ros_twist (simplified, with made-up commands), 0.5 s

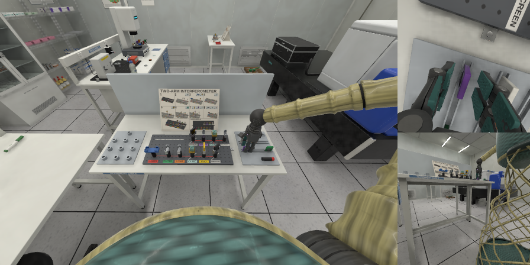R 610 -368 911, 0 0 -100, 99 -11 0, 40. Base. Camera 131 -11 1557, 70 -8 -71, -12 -99 0

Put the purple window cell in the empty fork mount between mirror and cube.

twist: {linear: {x: 0.001, y: 0.000, z: -0.002}, angular: {x: 0.00, y: 0.00, z: 0.00}}
gripper: {position: 0.002}
cmd_vel: {linear: {x: 0.000, y: 0.000}, angular: {z: 0.000}}
